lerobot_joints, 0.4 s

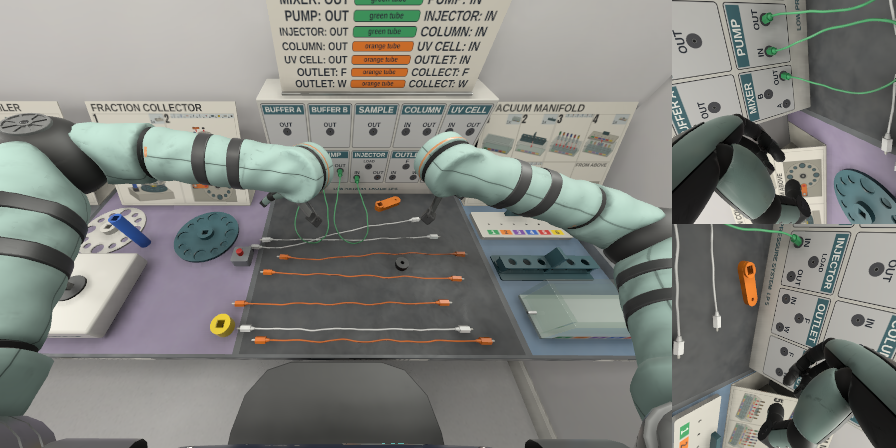R joints 66 56 -52 121 91 -145 79, 493 -260 1047, 9 -76 -64, 93 29 -22, 13, tips 14 22 90, 14 58 91, 6 37 62. L joints 94 43 -83 113 107 -142 109, 483 153 1037, 2 74 -67, -97 18 17, 13, tips 14 -21 91, 14 -58 91, 5 -36 62. Torso joints 271. Base. Head 0 46. Camera 124 -1 1392, 62 0 -78, 0 -100 0
{"right_j1.pos": 66.0, "right_j2.pos": 56.1, "right_j3.pos": -51.8, "right_j4.pos": 121.2, "right_j5.pos": 90.9, "right_j6.pos": -145.5, "right_j7.pos": 78.7, "right_grip.pos": 16, "right_thumb_x.pos": 13.7, "right_thumb_y.pos": 21.5, "right_thumb_z.pos": 90.0, "right_index_x.pos": 14.3, "right_index_y.pos": 57.7, "right_index_z.pos": 91.2, "right_middle_x.pos": 5.7, "right_middle_y.pos": 37.0, "right_middle_z.pos": 62.0, "left_j1.pos": 94.4, "left_j2.pos": 43.4, "left_j3.pos": -83.0, "left_j4.pos": 112.6, "left_j5.pos": 106.6, "left_j6.pos": -141.6, "left_j7.pos": 109.4, "left_grip.pos": 16, "left_thumb_x.pos": 14.0, "left_thumb_y.pos": -21.1, "left_thumb_z.pos": 90.6, "left_index_x.pos": 14.2, "left_index_y.pos": -57.6, "left_index_z.pos": 91.4, "left_middle_x.pos": 5.3, "left_middle_y.pos": -36.5, "left_middle_z.pos": 62.3, "t1.pos": 270.6, "forward.pos": 0.0, "left.pos": 0.0, "turn_left.pos": 0.0, "pan.pos": 0.1, "tilt.pos": 45.9}

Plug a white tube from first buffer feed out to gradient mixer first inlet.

{"right_j1.pos": 62.0, "right_j2.pos": 65.9, "right_j3.pos": -51.0, "right_j4.pos": 124.1, "right_j5.pos": 92.5, "right_j6.pos": -144.8, "right_j7.pos": 90.9, "right_grip.pos": 16, "right_thumb_x.pos": 13.7, "right_thumb_y.pos": 21.5, "right_thumb_z.pos": 90.0, "right_index_x.pos": 14.4, "right_index_y.pos": 56.9, "right_index_z.pos": 91.1, "right_middle_x.pos": 5.7, "right_middle_y.pos": 36.9, "right_middle_z.pos": 61.4, "left_j1.pos": 100.4, "left_j2.pos": 41.9, "left_j3.pos": -89.1, "left_j4.pos": 110.4, "left_j5.pos": 114.5, "left_j6.pos": -140.9, "left_j7.pos": 120.8, "left_grip.pos": 17, "left_thumb_x.pos": 13.9, "left_thumb_y.pos": -20.8, "left_thumb_z.pos": 90.4, "left_index_x.pos": 14.2, "left_index_y.pos": -58.1, "left_index_z.pos": 91.5, "left_middle_x.pos": 5.3, "left_middle_y.pos": -36.6, "left_middle_z.pos": 61.9, "t1.pos": 269.5, "forward.pos": 0.1, "left.pos": 0.0, "turn_left.pos": 0.0, "pan.pos": 0.1, "tilt.pos": 45.9}
